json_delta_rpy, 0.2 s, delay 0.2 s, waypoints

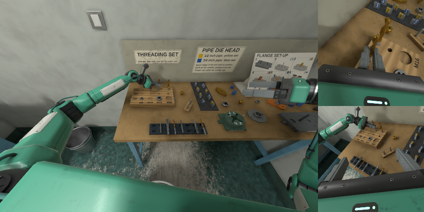R 493 -269 1170, 49 77 -41, 77 -60 -22, 110. L 764 113 949, 43 -75 -51, -87 -50 1, 9. Base. Head 9 47. Camera 134 12 1411, 67 11 -73, 16 -99 0

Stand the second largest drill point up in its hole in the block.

{"right": {"position": {"x": 0.0, "y": -0.6, "z": -0.1}, "rotation": {"roll": 0.0, "pitch": -0.1, "yaw": 0.0}}, "left": {"position": {"x": -0.7, "y": 0.0, "z": -10.1}, "rotation": {"roll": -0.6, "pitch": -0.5, "yaw": 0.0}, "grip": 0.00}, "base": {"forward": 0.5, "left": 0.3, "turn_left": 0.0}}
